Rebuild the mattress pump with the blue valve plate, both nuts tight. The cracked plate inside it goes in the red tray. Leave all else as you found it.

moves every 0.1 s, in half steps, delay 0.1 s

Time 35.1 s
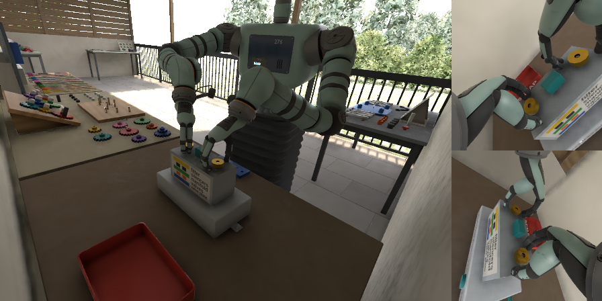C526 R479566379500600500508500400045t512511604i520569605m506568606e448516470 L500566358500600500572500569045t512490604i520432605m505432605e581548402

R482498469 L462498494
R490496471 L469496491t500498501
R502496472t501502500 L479496483
R514496474t502503500 L489496475t500493500
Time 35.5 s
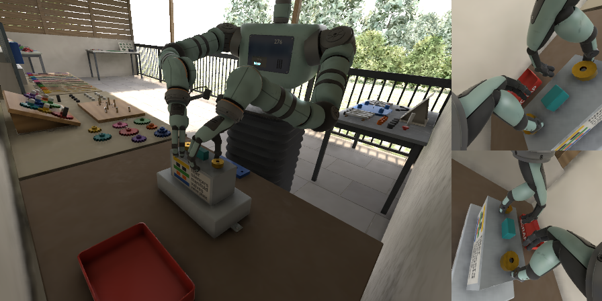C526 R475566372500600500507500400047t511508604i520569605m506568606e452515466 L493566356500600500572500570050t513494604i520432605m505432605e574544401

R525496481t503504500 L500496471t499493500
R529496490t504503500 L512498472t497494500
R533496501t506503500 L523498478
R534498514t507500501 L531496488t495499500
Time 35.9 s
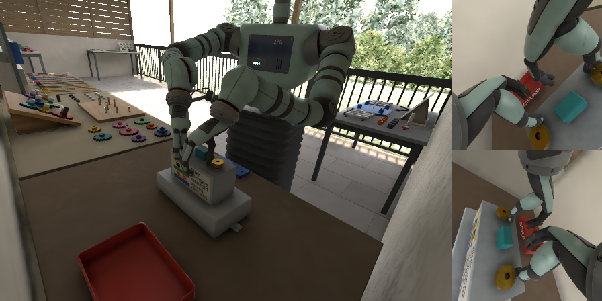C526 R478566368500600500507500400044t508512604i520569605m506568606e457515462 L491566351500600500572500570042t516487605i520432605m505432605e572541399

R529498525t507497501 L534496501t495502500
R517498534t506493501 L534496512t495505500
R501498535t504491501 L526498522t497508500
R489498532t501491500e476498517 L514498530t499509500
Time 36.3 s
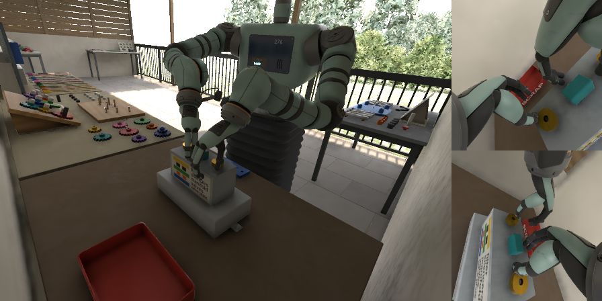C526 R484565371500600500507500400039t516517604i520569605m506568606e455515464 L498565349500600500572500570037t510482604i520432605m505432605e577543399

R478498526t499493500 L501496533t502508500
R473496519t497496500 L495496532t503505500
R483494521t496499500 L502496527t505504500e507504504
R495494523t496502500 L512494521t505500500
